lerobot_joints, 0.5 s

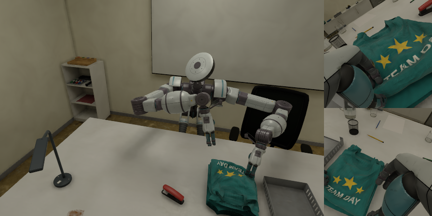R joints 131 26 -74 107 79 -90 90, 686 110 304, -23 31 -92, 97 -4 -25, 67, tips 21 14 153, 30 102 155, 6 102 155. L joints 98 79 -67 116 71 -51 29, 704 369 78, 2 -10 -99, -97 25 -5, 24, tips 22 -35 153, 30 -79 155, 6 -80 155. Torso joints 291. Base. Camera 1698 -54 1051, -86 -14 -49, -16 99 1
{"right_j1.pos": 131.2, "right_j2.pos": 25.8, "right_j3.pos": -73.5, "right_j4.pos": 107.1, "right_j5.pos": 78.6, "right_j6.pos": -89.8, "right_j7.pos": 90.2, "right_grip.pos": 57, "right_thumb_x.pos": 21.3, "right_thumb_y.pos": 14.0, "right_thumb_z.pos": 153.4, "right_index_x.pos": 30.1, "right_index_y.pos": 101.8, "right_index_z.pos": 154.6, "right_middle_x.pos": 5.6, "right_middle_y.pos": 101.9, "right_middle_z.pos": 154.7, "left_j1.pos": 98.4, "left_j2.pos": 78.8, "left_j3.pos": -67.0, "left_j4.pos": 116.1, "left_j5.pos": 71.0, "left_j6.pos": -50.5, "left_j7.pos": 28.5, "left_grip.pos": 20, "left_thumb_x.pos": 21.9, "left_thumb_y.pos": -34.9, "left_thumb_z.pos": 153.4, "left_index_x.pos": 29.9, "left_index_y.pos": -79.4, "left_index_z.pos": 154.8, "left_middle_x.pos": 5.9, "left_middle_y.pos": -79.8, "left_middle_z.pos": 154.6, "t1.pos": 291.4, "forward.pos": 0.0, "left.pos": 0.0, "turn_left.pos": 0.0}

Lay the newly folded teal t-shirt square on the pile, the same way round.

{"right_j1.pos": 131.2, "right_j2.pos": 25.8, "right_j3.pos": -73.5, "right_j4.pos": 107.0, "right_j5.pos": 78.7, "right_j6.pos": -89.8, "right_j7.pos": 90.2, "right_grip.pos": 57, "right_thumb_x.pos": 21.4, "right_thumb_y.pos": 13.7, "right_thumb_z.pos": 153.3, "right_index_x.pos": 30.0, "right_index_y.pos": 101.9, "right_index_z.pos": 154.6, "right_middle_x.pos": 5.7, "right_middle_y.pos": 102.1, "right_middle_z.pos": 154.7, "left_j1.pos": 100.9, "left_j2.pos": 78.5, "left_j3.pos": -69.6, "left_j4.pos": 115.7, "left_j5.pos": 71.1, "left_j6.pos": -50.2, "left_j7.pos": 28.7, "left_grip.pos": 5, "left_thumb_x.pos": 21.3, "left_thumb_y.pos": -43.7, "left_thumb_z.pos": 153.5, "left_index_x.pos": 30.0, "left_index_y.pos": -70.4, "left_index_z.pos": 154.9, "left_middle_x.pos": 5.8, "left_middle_y.pos": -69.5, "left_middle_z.pos": 154.8, "t1.pos": 290.9, "forward.pos": 0.0, "left.pos": -0.1, "turn_left.pos": 0.0}
